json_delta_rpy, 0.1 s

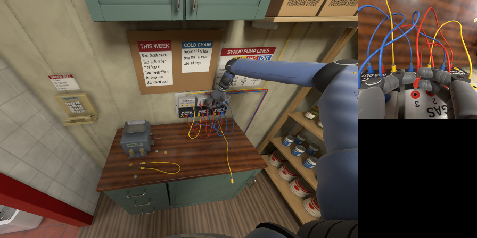R 922 -395 1153, 14 20 -97, -1 98 20, 4, tips 0 -15 159, 15 11 160, -15 13 161. Base. Camera 142 -20 1736, 75 -10 -65, -13 -99 0

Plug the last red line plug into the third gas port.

{"arm": {"position": {"x": 2.3, "y": -0.2, "z": -0.5}, "rotation": {"roll": -0.4, "pitch": 0.1, "yaw": 0.5}, "grip": 0.00}}
